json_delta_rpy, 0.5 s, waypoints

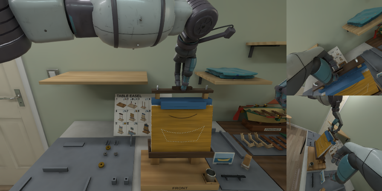R 645 -511 1206, 12 17 -98, 55 81 21, 34, tips 21 31 153, 33 85 154, 9 86 154. L 760 -159 1246, 3 -1 -100, -100 -1 -3, 11, tips 22 -42 153, 33 -73 155, 9 -73 154. Base. Head 0 20. Camera 241 0 1389, 94 0 -34, 0 -100 0

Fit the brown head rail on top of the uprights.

{"right": {"position": {"x": 0.2, "y": -0.3, "z": 0.1}, "thumb": {"thumb_x": -0.1, "thumb_y": 0.1, "thumb_z": 0.0}, "index": {"index_x": 0.0, "index_y": -0.6, "index_z": 0.0}}, "left": {"position": {"x": 0.0, "y": -0.2, "z": -0.5}, "grip": 0.24, "thumb": {"thumb_x": -0.2, "thumb_y": 9.5, "thumb_z": -0.5}, "index": {"index_x": -0.1, "index_y": -9.3, "index_z": 0.0}, "middle": {"middle_x": -0.1, "middle_y": -11.0, "middle_z": -0.1}}, "head": {"pan": -0.1, "tilt": 0.1}}
